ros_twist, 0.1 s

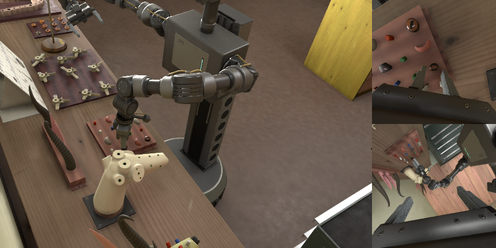R 408 -376 326, 6 98 -19, -92 13 36, 110. L 544 81 60, 0 0 -100, 74 67 0, 37. Base. Camera 1165 901 1162, -56 -46 -68, -72 68 13

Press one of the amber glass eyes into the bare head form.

right_twist: {linear: {x: 0.000, y: 0.000, z: 0.000}, angular: {x: 0.00, y: 0.00, z: 0.00}}
right_gripper: {position: 0.110}
left_twist: {linear: {x: -0.005, y: -0.008, z: -0.050}, angular: {x: 0.00, y: 0.00, z: 0.00}}
left_gripper: {position: 0.037}
cmd_vel: {linear: {x: 0.000, y: 0.000}, angular: {z: 0.00}}
